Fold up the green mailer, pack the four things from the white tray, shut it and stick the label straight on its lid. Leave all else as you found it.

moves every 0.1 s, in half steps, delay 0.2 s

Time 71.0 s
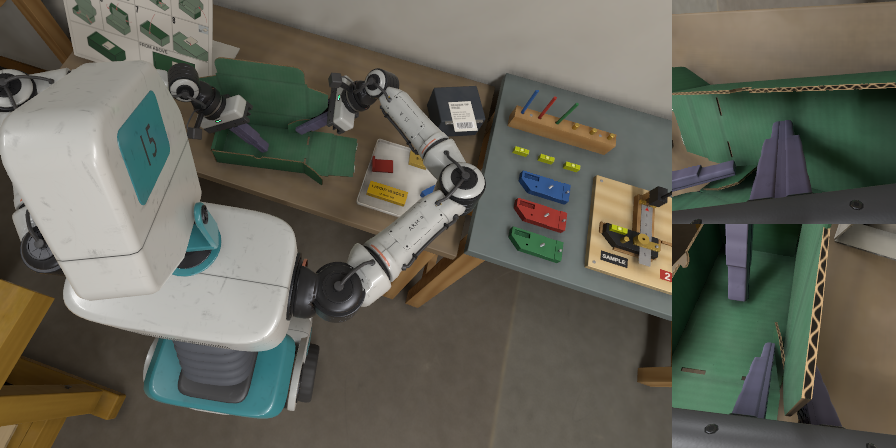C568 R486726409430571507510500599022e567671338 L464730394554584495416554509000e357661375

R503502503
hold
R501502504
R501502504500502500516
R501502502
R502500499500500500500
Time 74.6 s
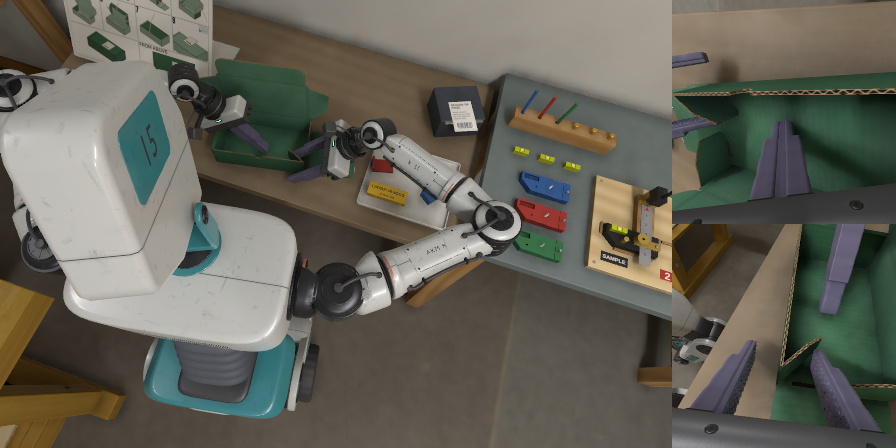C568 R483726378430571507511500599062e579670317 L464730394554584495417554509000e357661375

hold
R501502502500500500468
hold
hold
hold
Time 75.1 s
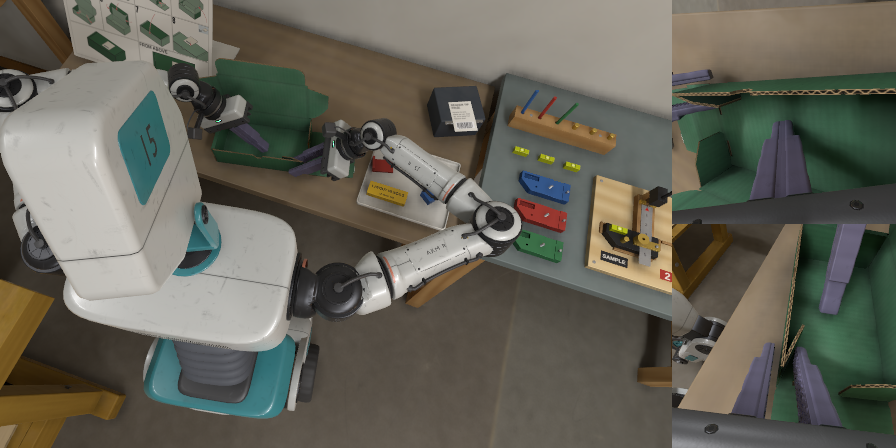C568 R483726378430571508511499599022e580670317 L464730394554584495417554509000e357661375

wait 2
R501502502498500501515
R501502504
R502500506
R508494512
R515484514
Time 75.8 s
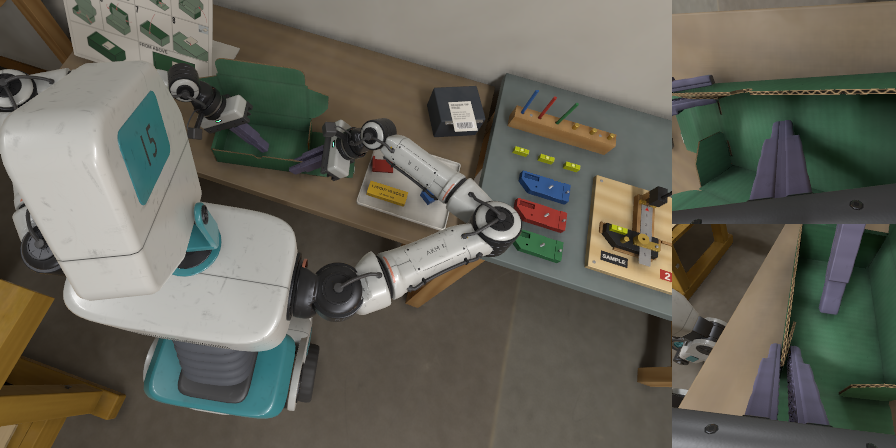C568 R482726378429570508511500599009e580670317 L464730394554584495417554509000e357661375

R524468509
R537452503
R552444499
R565444499
R565454499
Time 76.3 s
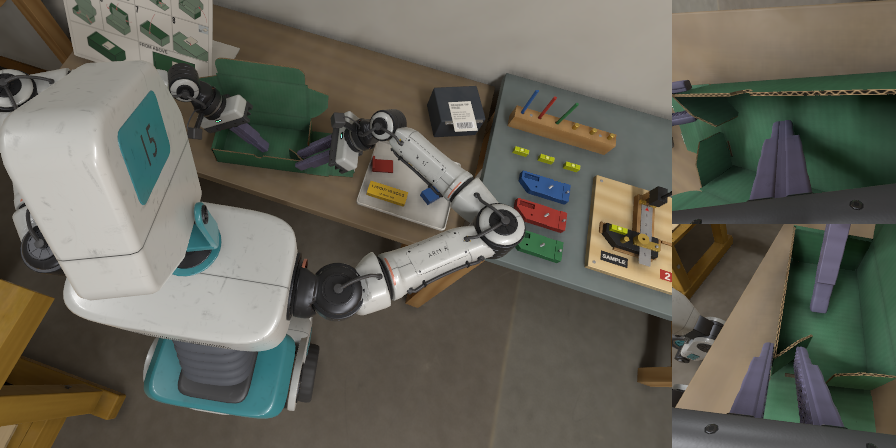C568 R488719380430571508511500599024e581668315 L464730394554584495417554509000e357661375

R556468498
R534486499
R511498503
hold
hold
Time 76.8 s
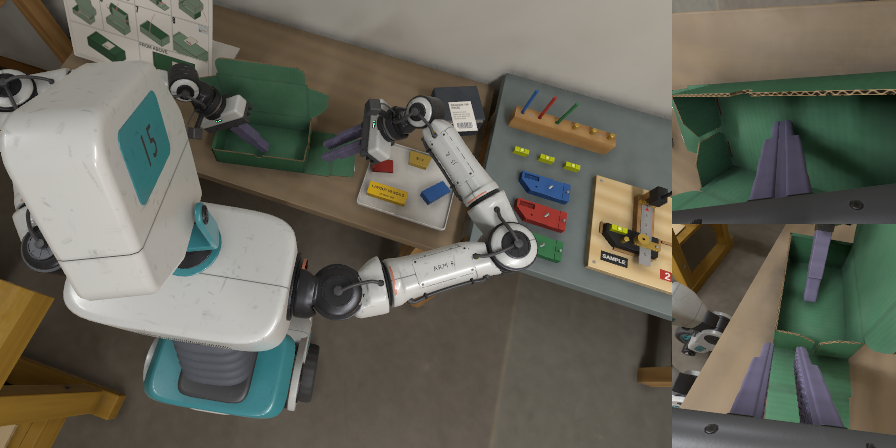C568 R503708379429570508511500599024e583667306 L464730394554584495417554510000e357661375

R506506504504490494476
R513510506507478489500
R518510509509472489500
R520512508510470486500e489490531
R522512508510472486500e489486529
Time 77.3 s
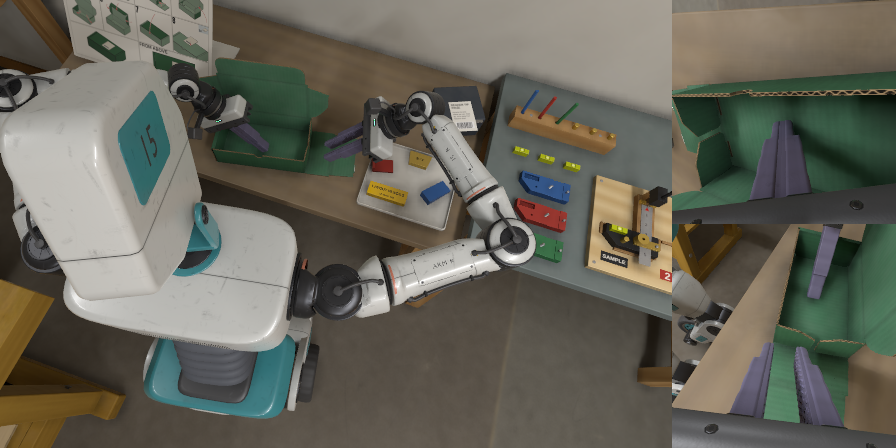C568 R504709379432573504503497600024e582666309 L464730394554584495417554509000e357661375

R520510508510472486500
R520512508512470485500
R520512510512470485500
R520512510510470486500
R520512508510470486500
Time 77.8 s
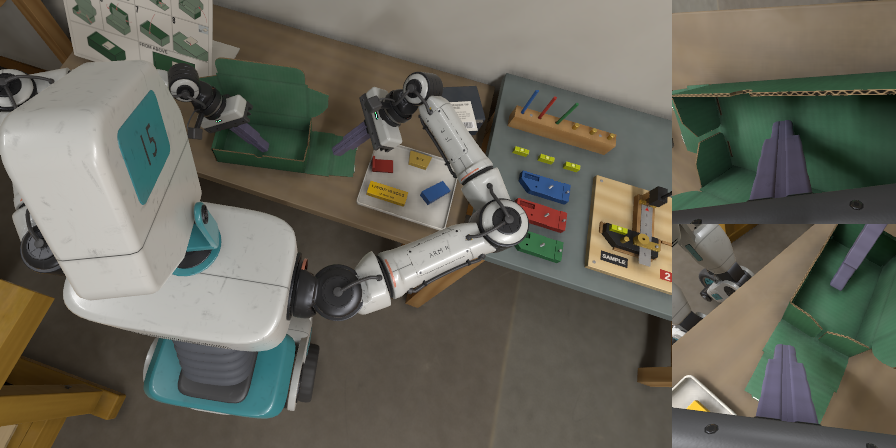C568 R510711381442581494473488596000e579664317 L464730394554584495417554509000e357661375

R520512508510470486500
R522510509512472485500
R520512508512472485500
R520512508510470486500
R520512508510470486500
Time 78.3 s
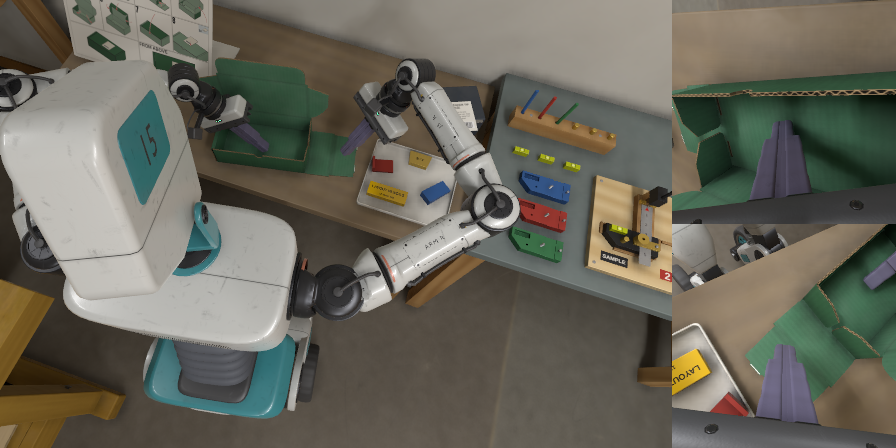C568 R516714383456589489445484582000e576663323 L464730394554584495417554509000e357661375

R520510508510470486500
R520512508510470486500e492486509
R520512508512470485500e494486506
R520512508512470485500
R520512508510472486500
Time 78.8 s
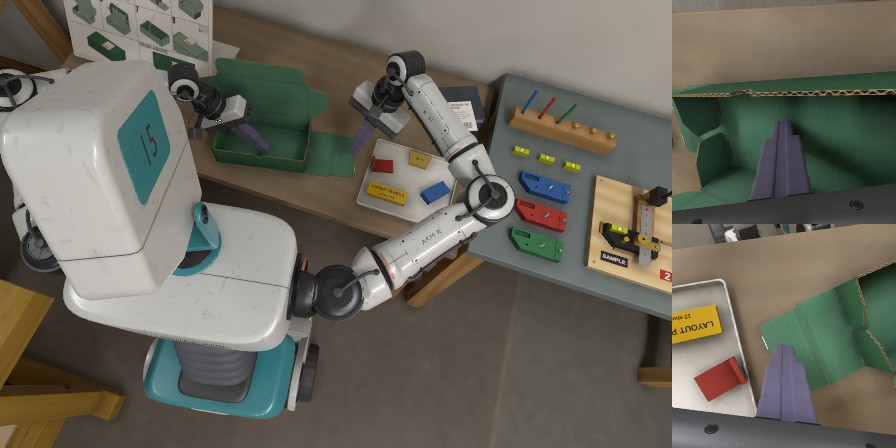C568 R521717385472595488422485561000e574661327 L464730394554584495417554509000e357661375

R515512508510472486500
R512512504510470486500
R512522504510470486500
R512532504510470486500
R509536503511474488500
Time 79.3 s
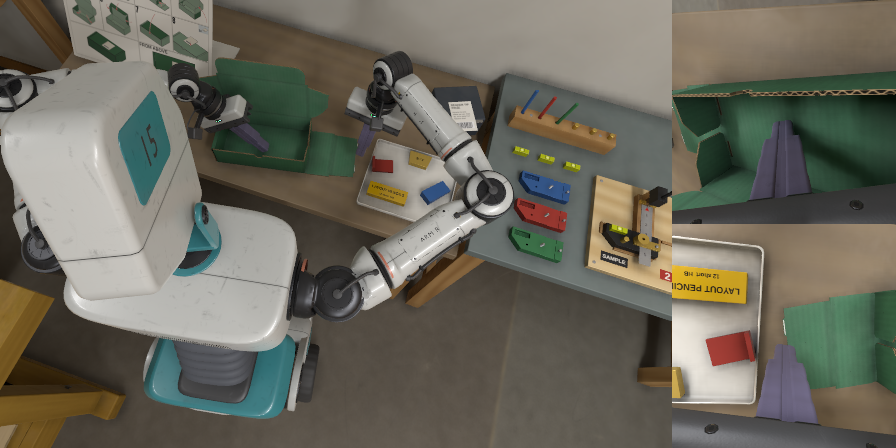C568 R525720386488599493406492534000e573660328 L464730394554584495417554509000e357661375

R507536502509478489500
R503538501504486494500
R501536502
R501524502500500500500
hold
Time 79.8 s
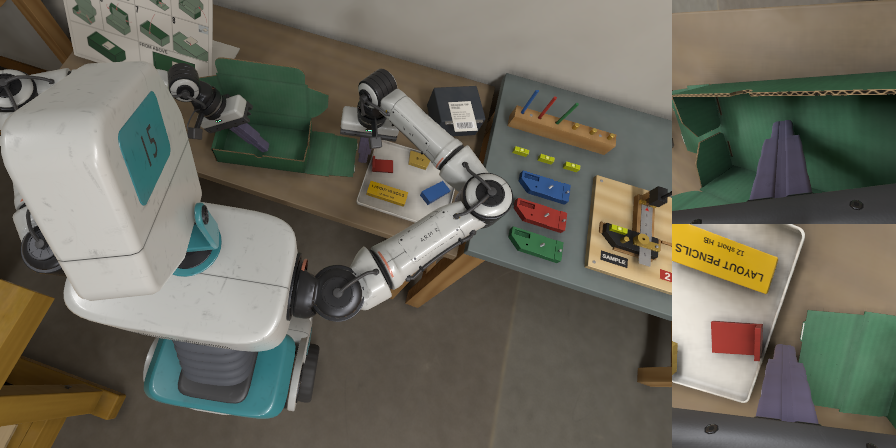C568 R527729387500600500401500512000e574662328 L464730394554584495417554509000e357661375

hold
R484506503
R472504505
R474500504
R484492503
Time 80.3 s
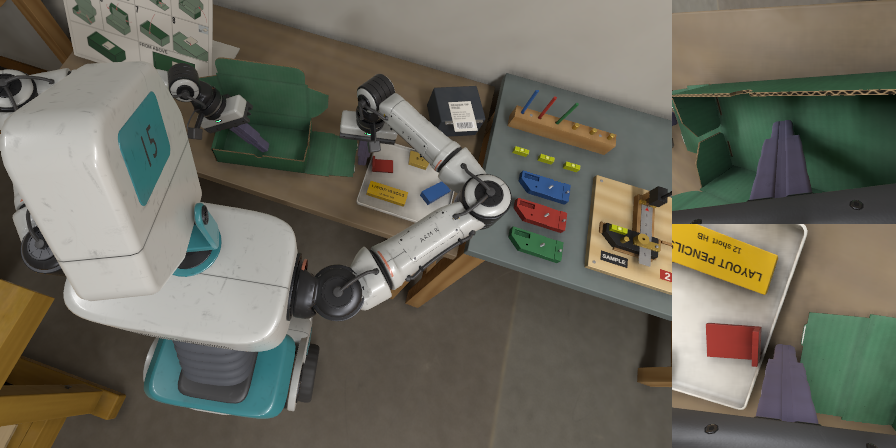C568 R527731387500600500401500512000e573663328 L464730394554584495417554510000e357661375

R482478504
R476466504
R468460504
R468464504
R491484503e499488498
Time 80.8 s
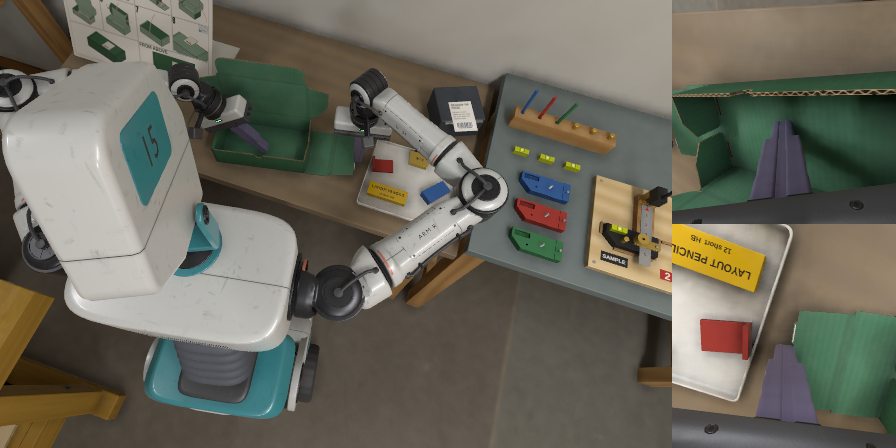C568 R524727387502600500401502512000e572661330 L464730394554584495416554510000e357661375

R519506500
R529528499
R525542498
R513542500499500504500
R503532501501500510500
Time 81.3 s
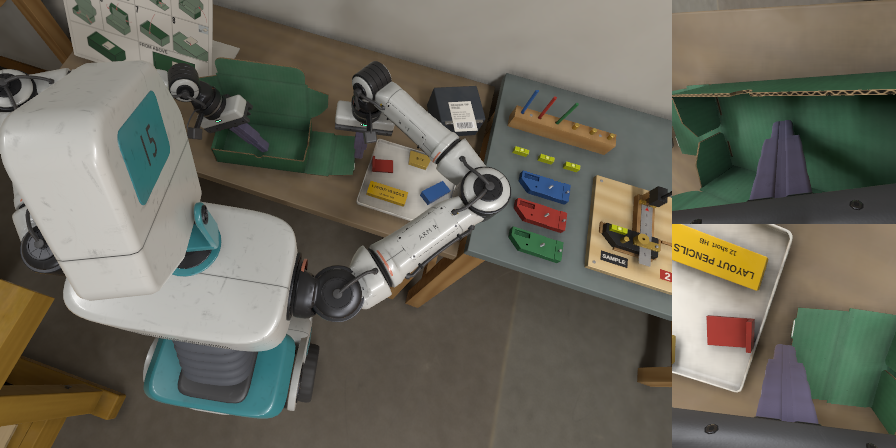C568 R525725387500600500401500512000e572660329 L464730394554584495417554510000e357661375

R491516503503502516500
R480502504504500524500
R480494504502500531500
R484486503503500535500
R482484504504500539500
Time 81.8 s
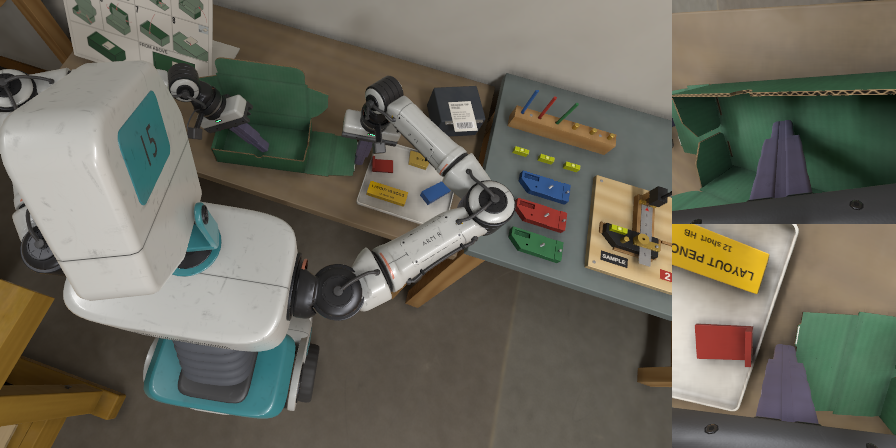C568 R525731387488599502401488512000e576665324 L464730394554584495417554510000e357661375

R482488504504500539500
R480492504504500537500
R478492503504500537500 L497524499497500503500
R472492505504500530500
R474494504503500520500
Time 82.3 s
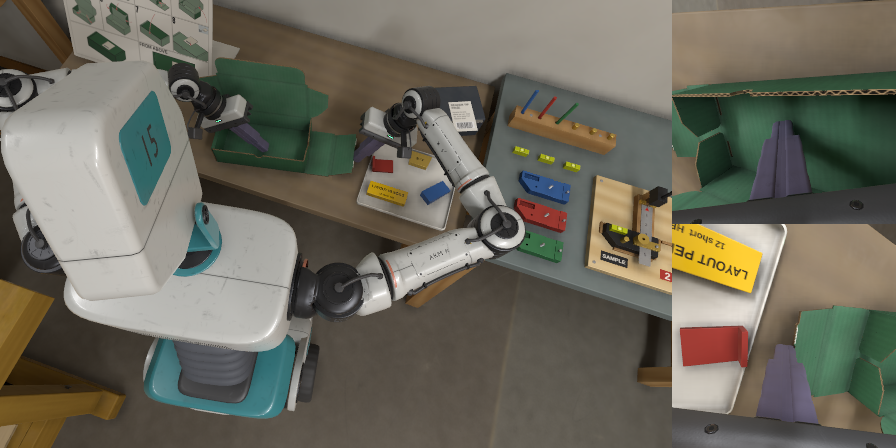C568 R523727387456590505411456511000e581670315 L464730394554584495416554510000e357661375

R474490504504500511500
R472488503503500503500
R471486501504500501500e501490504
R473486503504500499500e501490502
R479482501503500497500e499492503
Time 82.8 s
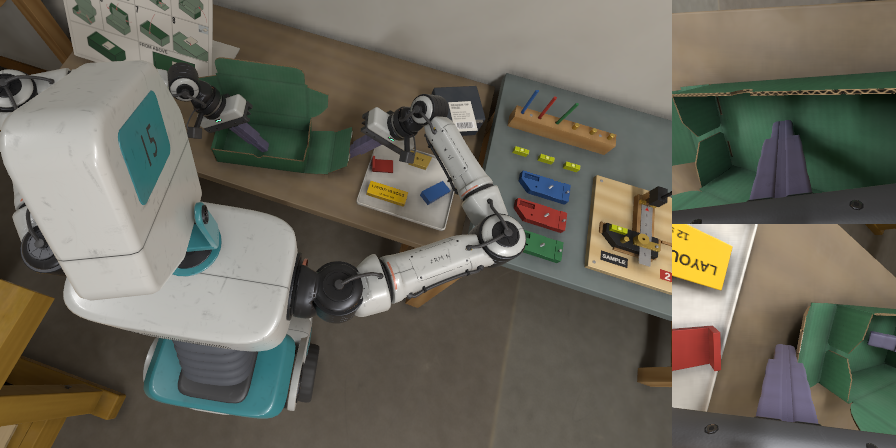C568 R516724388442581508420441509000e581672312 L464730394554584495417554509000e357662375

R483478499505498496500e499490503
R481478500505498496500
R479476501503500495500
R475476502503500495500
R472476503503500495540
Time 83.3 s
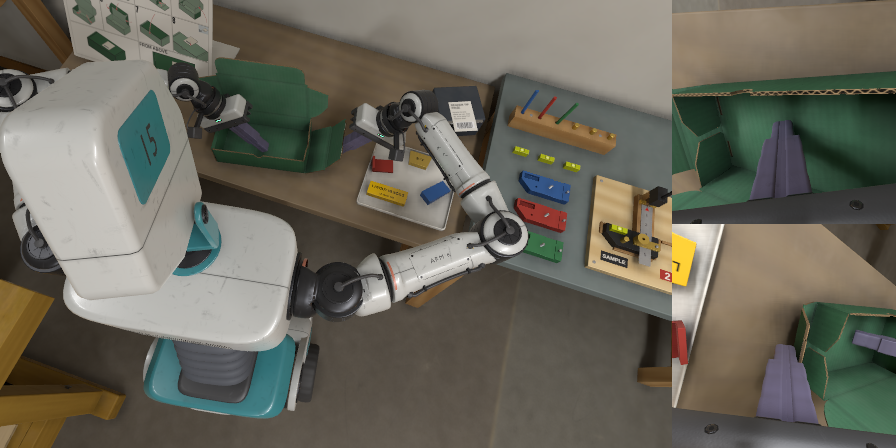C568 R510719388444582512418443506000e581669313 L464730394554584495417554509000e357661375

R461480504502500493540
R453484505498500488540
R451498506496502482540
R456512508498502475523
R456526508496502476500e461474559
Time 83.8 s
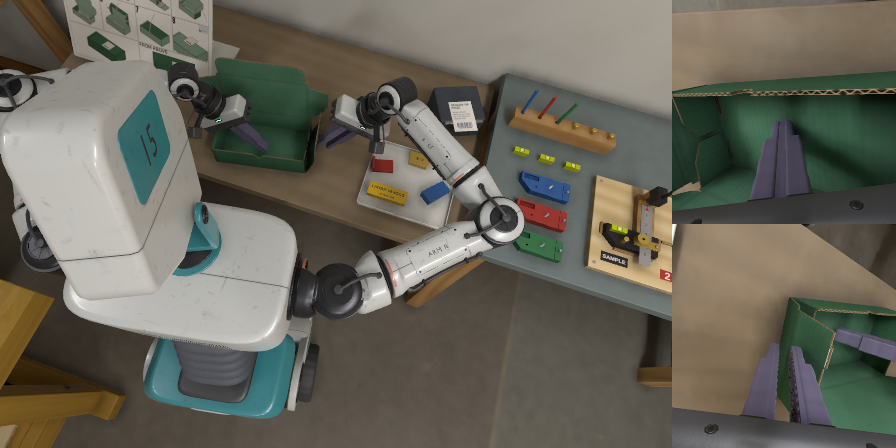C568 R500712388451586513414450506023e578665320 L464730394554584495417554509000e357661375

R456534508497502478500e456478559
R466538507496502474500e452480558
R484544503494502468500e449478555
R499540503495504466500
R509534501497504465500
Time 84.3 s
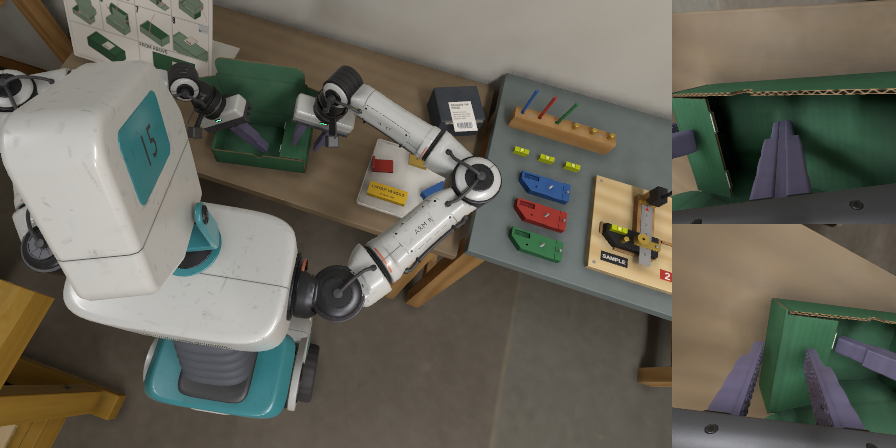C568 R489718390473596512404472509046e567659336 L464730394554584495417554509000e357661375

R515526501496502470500
R515518501496502476462
R511508501499502485500
R505502503500500494500
R503500501
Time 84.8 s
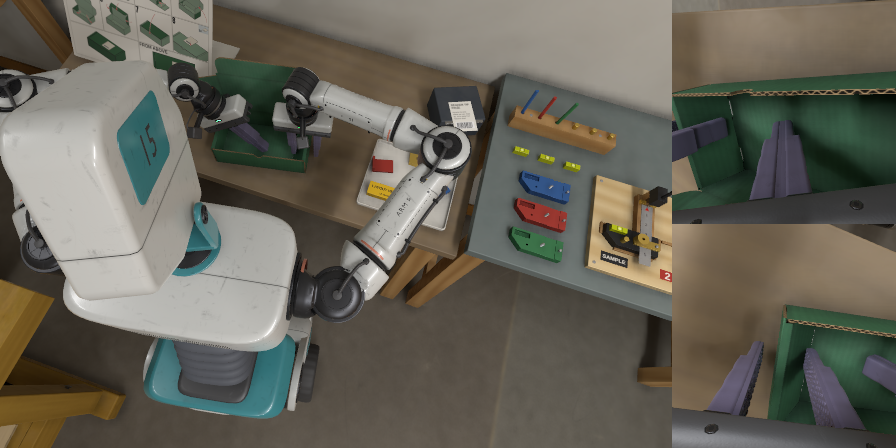C568 R490725390502600509401501512046e554654347 L464730394554584495417554509000e357662375

R505498503497500499500
R509498501
R501498502498500494500
hold
R499496503499500496500
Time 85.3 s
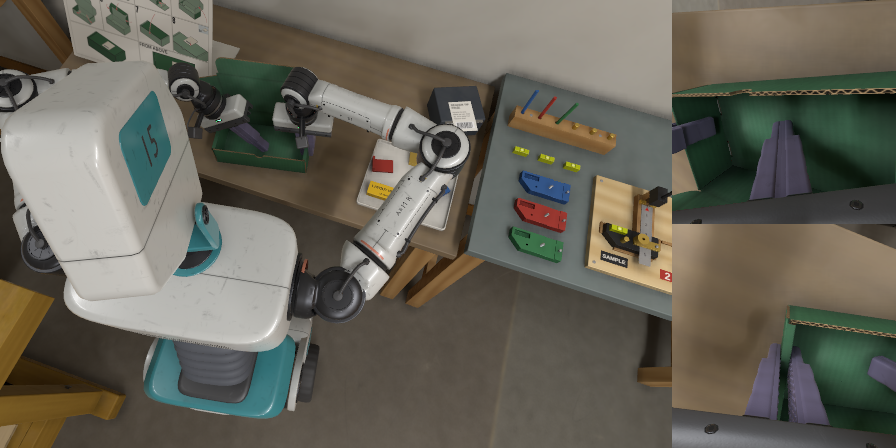C568 R491725389503600508401502512009e554653347 L464730394554584495417554509000e357662375

hold
hold
R497500503500500500500
R499506503501500502500
R499510503499500504500
R499516503499500504500
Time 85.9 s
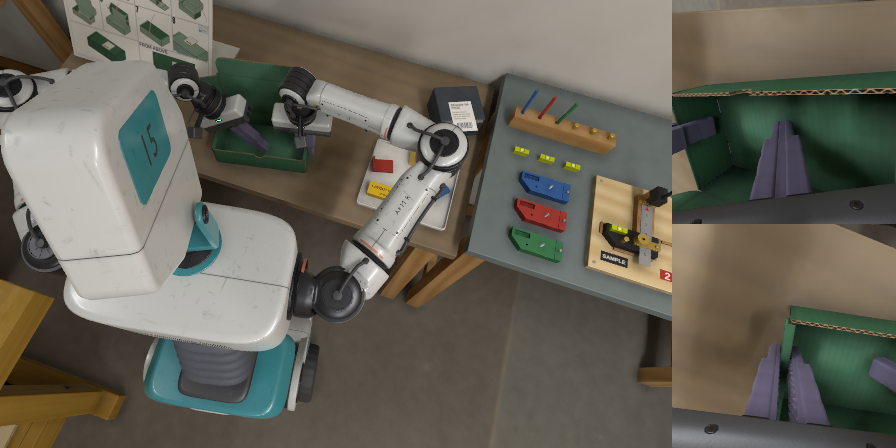C568 R492725389504600508401503512009e554653347 L464730394554584495417555509000e357662375

R501522502499500504500
R501524502499500504500
R501528502499500504500
R503532501500500506515
hold
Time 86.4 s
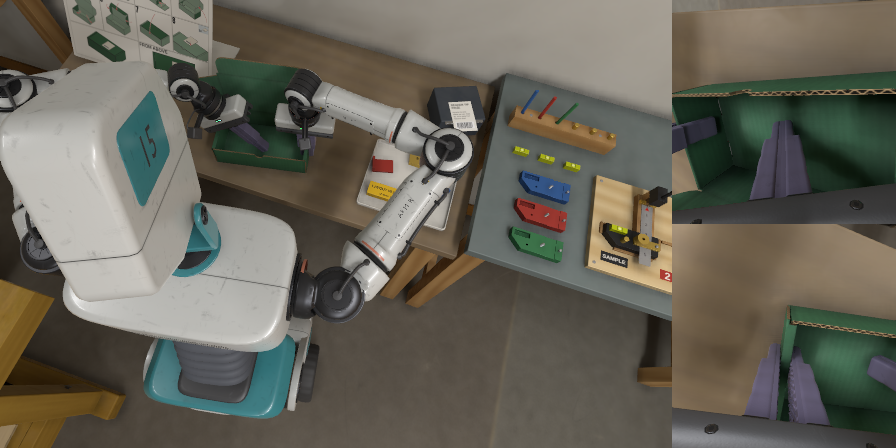C568 R491726390500600510401499512010e556654346 L464730394554584495417555509000e357662375

R502526499497500503500
hold
hold
hold
hold
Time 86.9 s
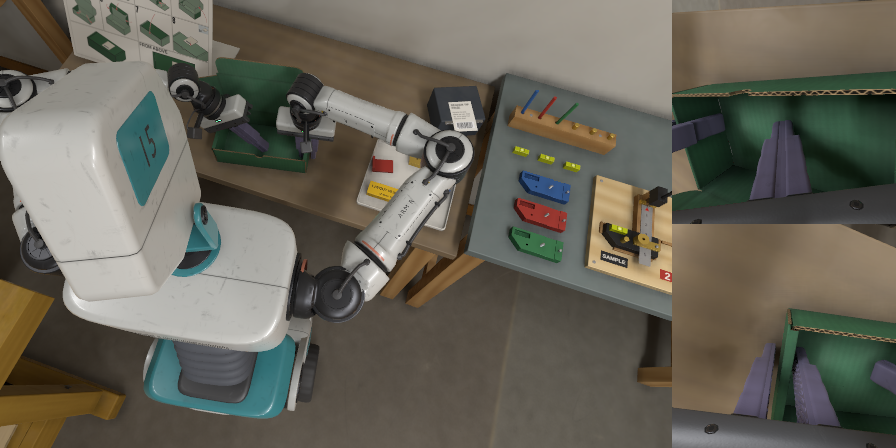C568 R492729389499600509401498512025e557656345 L464730394554584495417555509000e357662375

hold
hold
hold
R501482502
R499460504499500498500
R499444504500500494500
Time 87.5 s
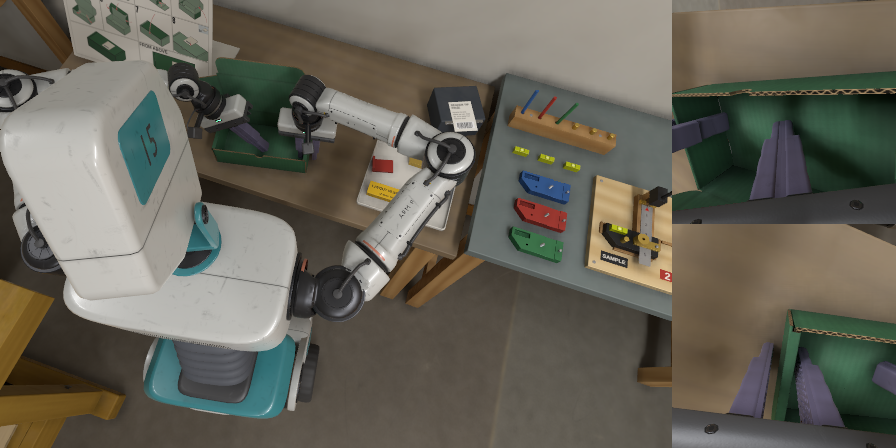C568 R492729389498600509401497512025e558657345 L464730394554584495417555509000e357662375

R499438504498500494500
R499444504499500496500
R499456504498502494500
R499474503497502486500e468470513
R497490503497502478475
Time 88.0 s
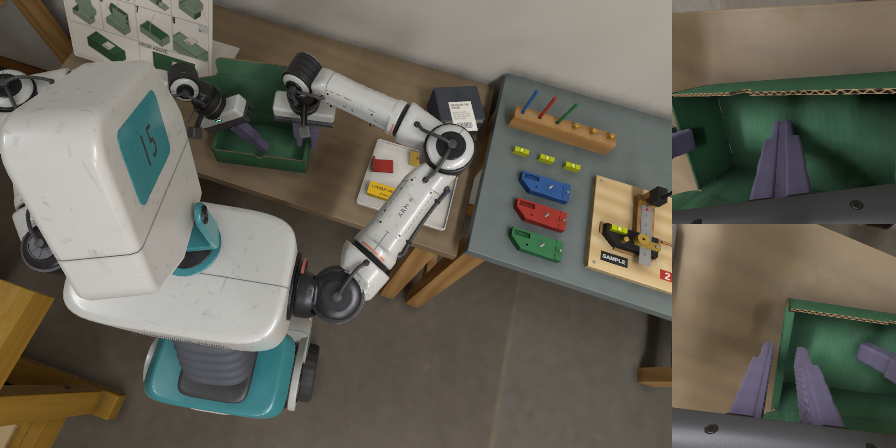C568 R491715390501600509401500512025e555650345 L464730394554584495417555509000e357662375

R499500503497502478500
R499504503499500484500
hold
R499506503
R501514502
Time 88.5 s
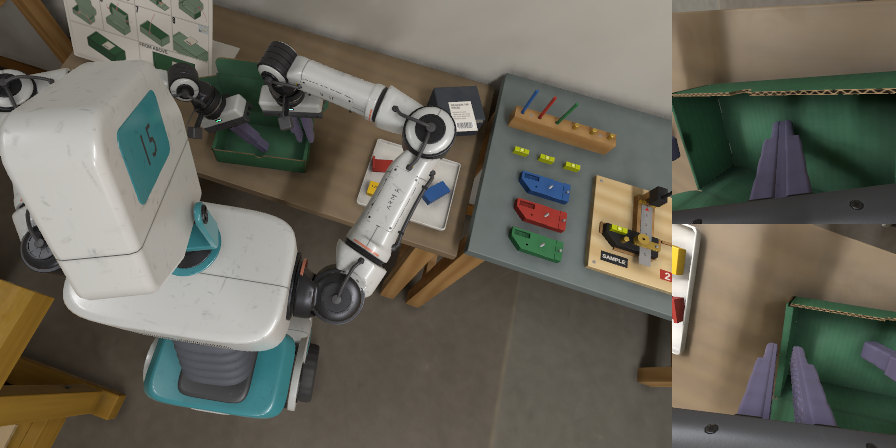C568 R491711390518598507402517513006e545644350 L464730394554584495417555509000e357661375

R501526502
R501530502
R501530502
R501534502
R503544501
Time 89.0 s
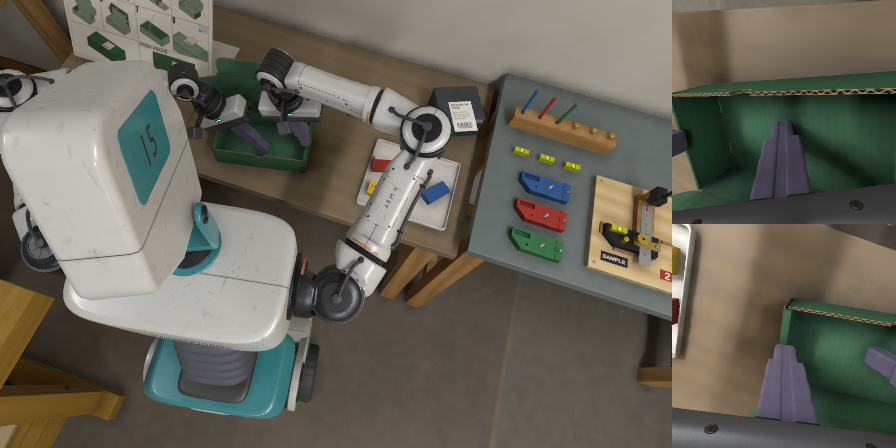C568 R491715390518598507402517513000e545646351 L464730394554584495417555509000e357661375

R503544501
L497526497497500505500
hold
hold
R503512501 L489498497
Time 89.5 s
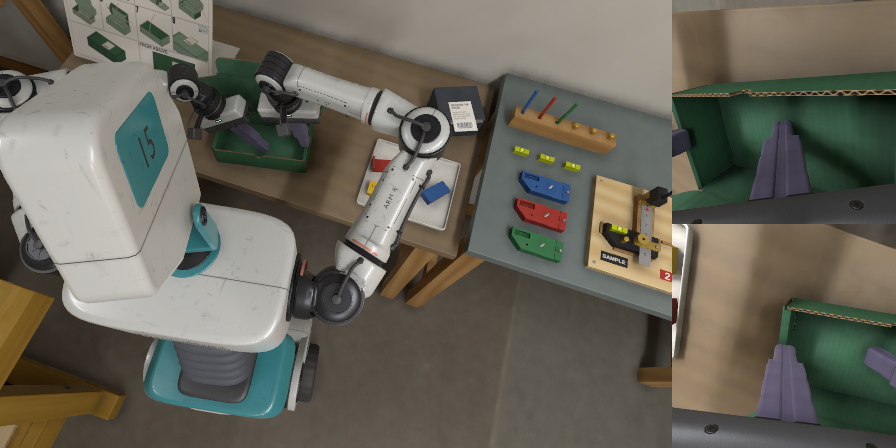C568 R491716390519598507402518513000e545646351 L464730394555584496417555510000e357661375

R506482500499502503540 L478468499
R516460499501510504540 L466438501
R528450495502518506540 L462414500
R537470496500526506540e530484475 L449422498
R539488497501532508527 L436434498
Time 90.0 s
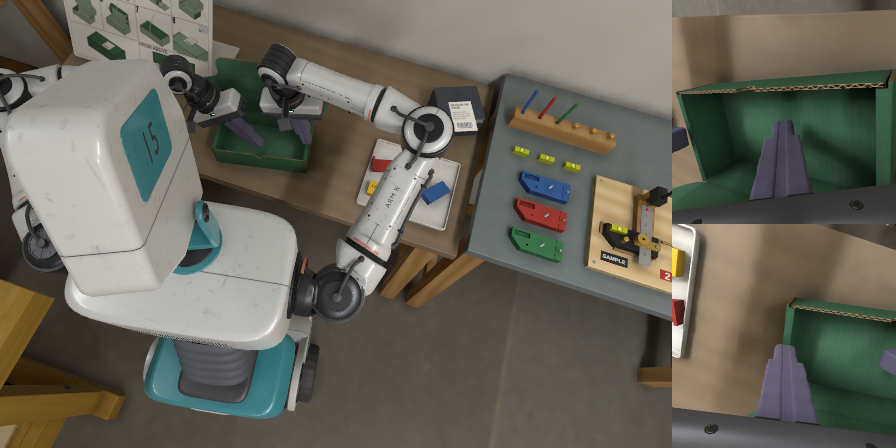C568 R492711390518598506403517516006e546645349 L460723394553585495416553509000e354659373

R539496496501536508500 L426448499
R542500494501536508500 L422460501496498499500e448496458
R544500494501534508500 L437476502487490498500
R544498494501534508500 L454486503478480497500
R545500496499536509500 L461492504475476496500
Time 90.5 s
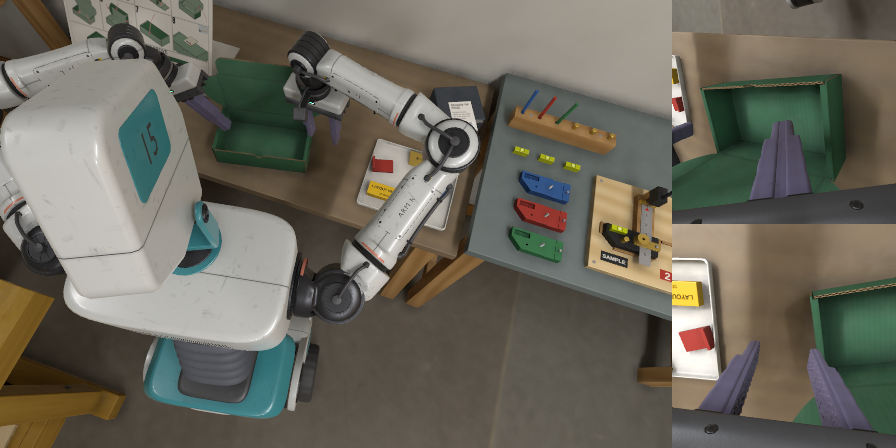C568 R503707389511599502411509545055e556644342 L442705394553584494416554507000e340655363

R545502496499536509500 L460496505475476494500
R544502494501534508500 L460496505473476494500
R544502494501534508500 L458496506473476496500
R545502496502536506500e527502466 L460498505473478496500
R545504496501536502500 L462496506475478494500
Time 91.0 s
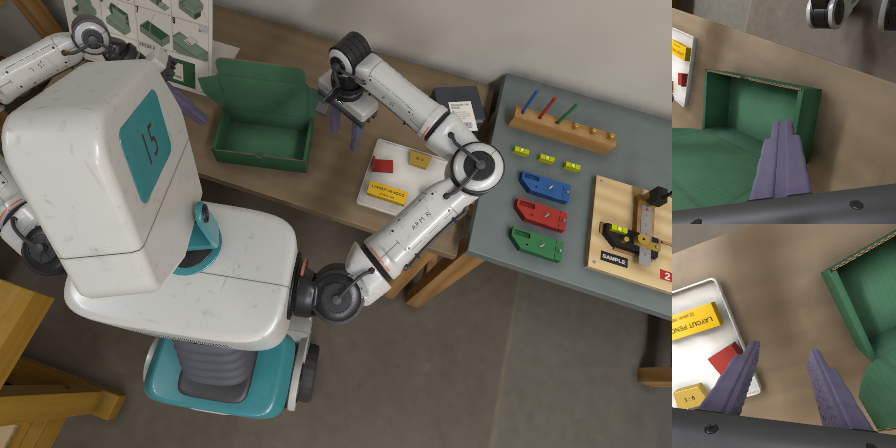C568 R516707387503600500431502572055e566648333 L430702395560579487421556477000e332658356

R544504494500536500500 L465494510475476494500
R546504493500536500500 L468494513475476496500
R546504493500536500500 L473494513473478496500
R547506495499536498500 L473492515473478496500
R545506496499536498500 L477490518475476496500
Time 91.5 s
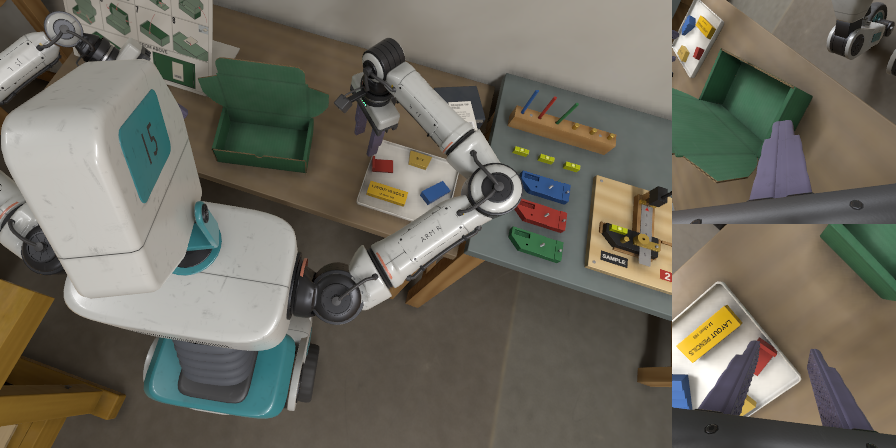C568 R528708386500600500460499592055e572649325 L419701398567572483432550446000e327661351

R545506496500536500500 L480490517475476494500e496496493
R546506493500536500500 L483492518475476494500e496500495
R544508494500534500500 L486492522475476496540e497504497
R539506496500532500500 L491494522475476496540e501502502
R532506496500526500500 L496494525475476494540
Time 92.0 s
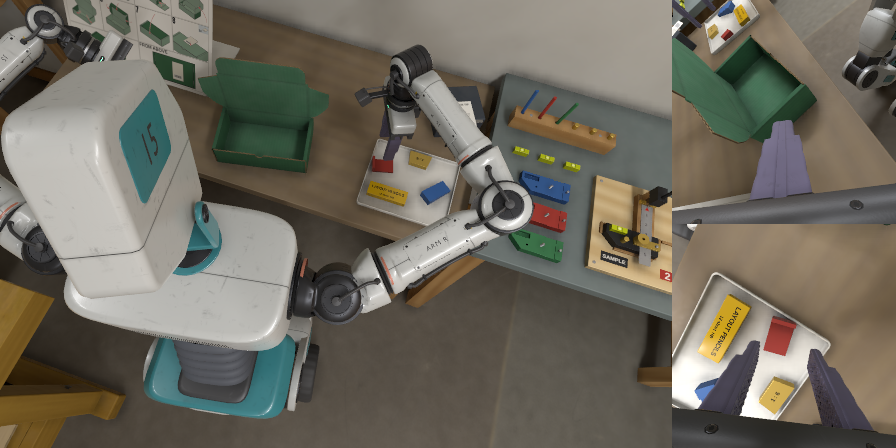C568 R541709384500600500494500600055e576652318 L413698402575564482450537422000e326662350

R520502497499514498500 L502494531475476494536
L508496537475476494500
R500500500500500500500 L515500539475476496500
L519500538475478496500
L518500534477480495500
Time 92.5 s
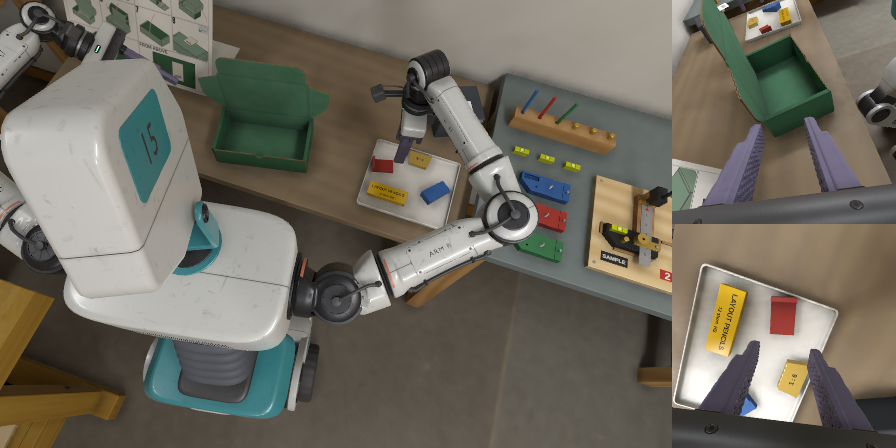C568 R548710383500600500513500599055e578653315 L412696410582555485471517406046e327663352

L514502529482484496500
L508500516491490499500
hold
hold
hold
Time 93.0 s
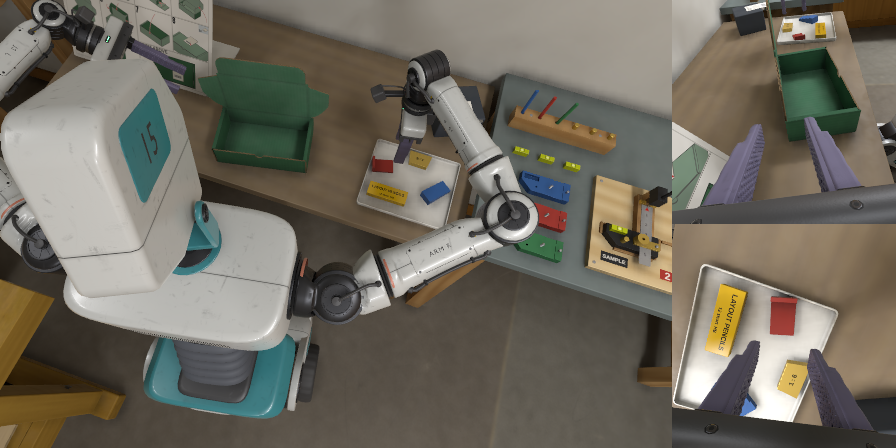C568 R548710383500600500513500599055e578653315 L416696419586550489488499401046e331663356

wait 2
L499500498
R499498498
hold
R500500500
hold
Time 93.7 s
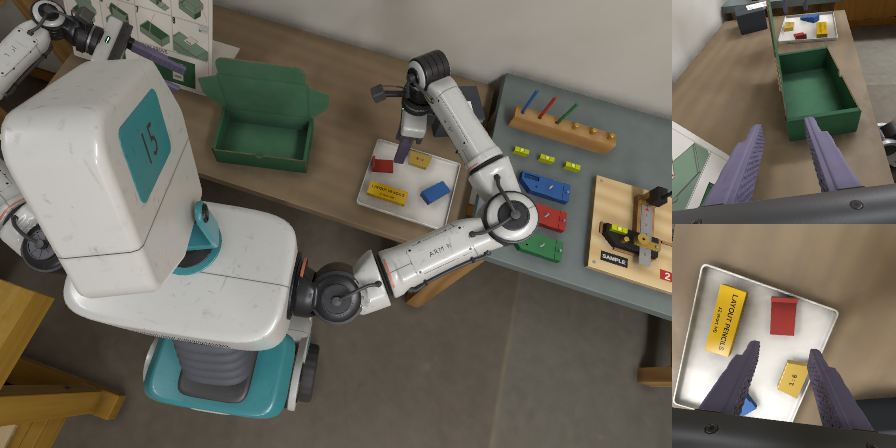C568 R548710383500600500513500599055e578653315 L416696418586550490488500401046e330663356

hold
R487520500500496500500
R473540501500492500500
R466554501500490500500 L500500500
R468560498500490500500
R478556497500492500500
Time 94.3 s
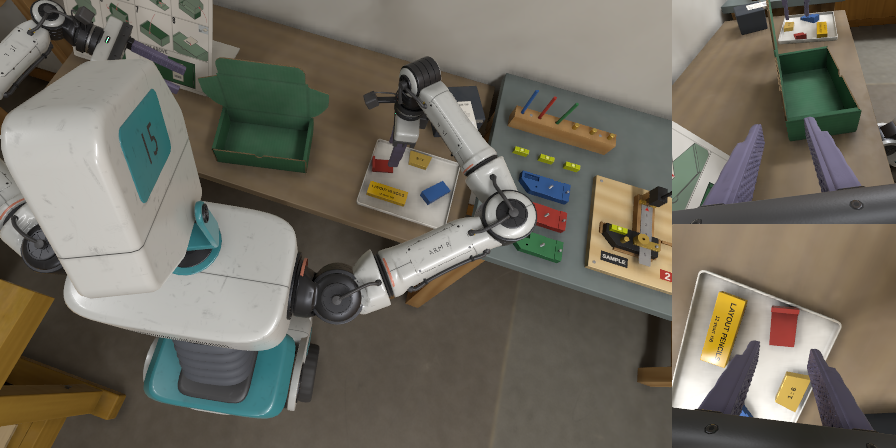C568 R544716383500600500509500600055e578654316 L416696418586550490488500401046e330663356

R491544499e499508504
R498534501e500502500
R500526500
R500514500
R500504500
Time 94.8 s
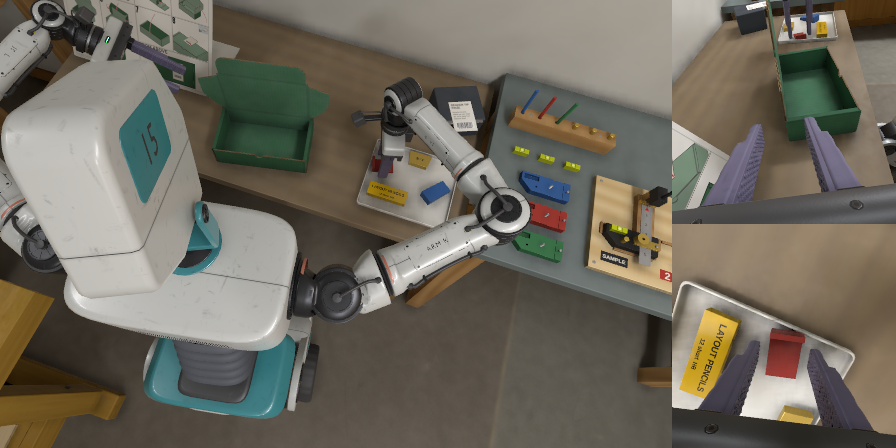C568 R540729383500600500505500600055e578657318 L416696418586550490488500401046e330663356

hold
R500500500500500500495
hold
hold
R500500500500500500495
hold
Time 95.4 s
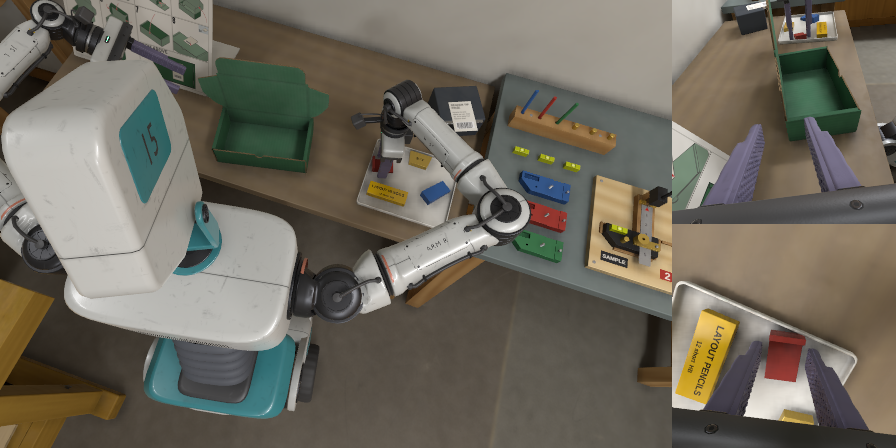C568 R540730383500600500505500600050e578658318 L416696418586550490488500401046e330663356

R500500500500500500495
hold
R500500500500500500495
hold
R500500500500500500495
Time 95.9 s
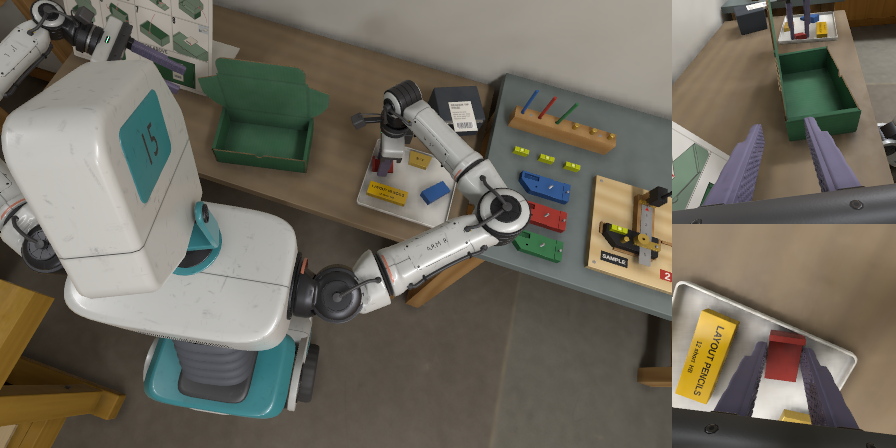C568 R540730383500600500505500600036e578658318 L416696418586550490488500401046e330663356

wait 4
R500470500
R500436500
R498412501
R496406499
R487426500500488500500
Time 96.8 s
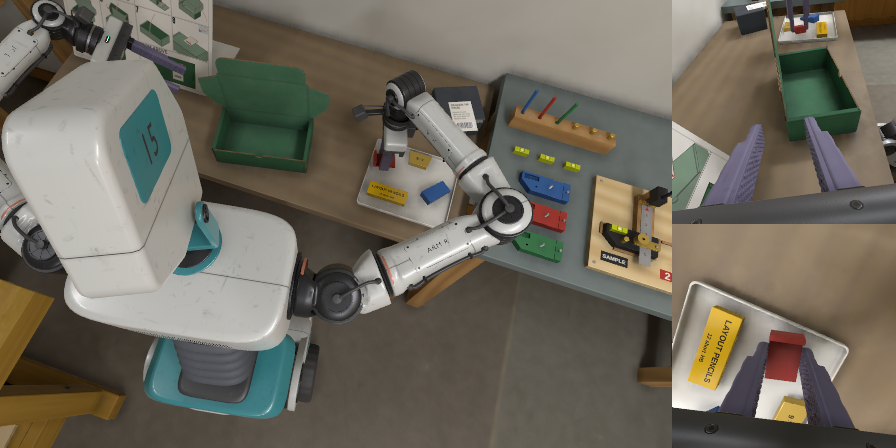C568 R540721383500600500505500600035e578656317 L416696418586550490488500401046e330663356

R481454500500476500500
R479476501500470500500
R475486500498466501500
R474492498498464501500e491488511
R474494498500464500500
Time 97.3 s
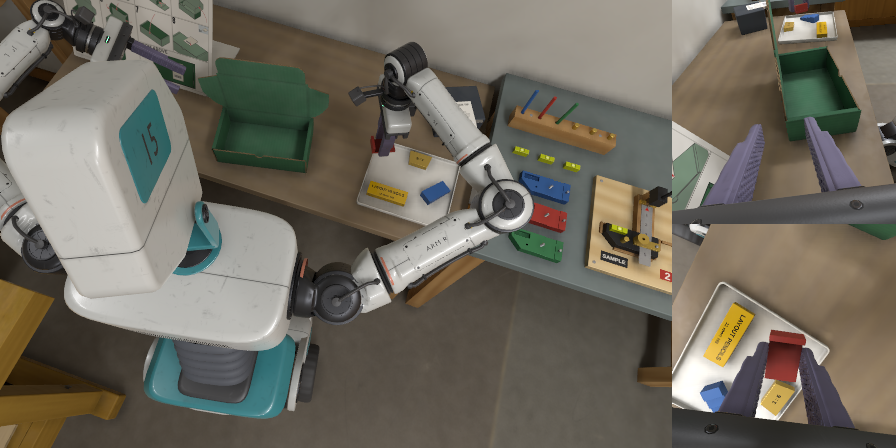C568 R536705383500600500486500599035e576651319 L416696418586550490488500401046e330663356

R473496501500466500500
R473496501500466500500
R472498499500464500500
R472498499500464500500
R473498501500466500500
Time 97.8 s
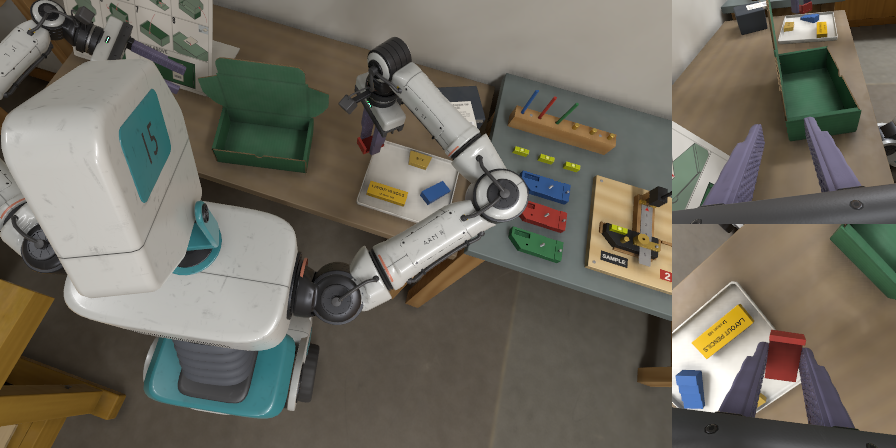C568 R528704382500600500453500588035e573649323 L416696418586550490488500401046e330663356

R472498499500466500500
R470498499501464502500
R470500499501464502500
R469502502500466500500e486492515
R465502503500466500500
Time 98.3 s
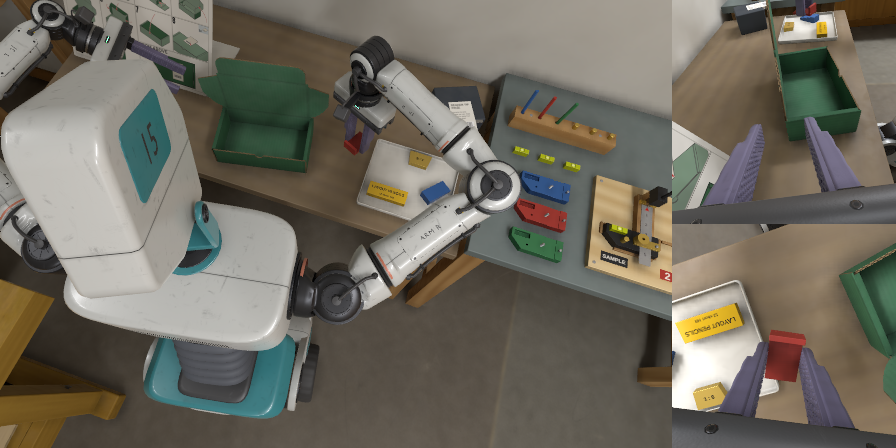C568 R520704382500600500426500567035e571648327 L416696418586550490488500401046e330663356

R451502506500464500500
R435506509500464500500
R418508515500466500500
R405510517500466500500
R403512518501466502500e436492555
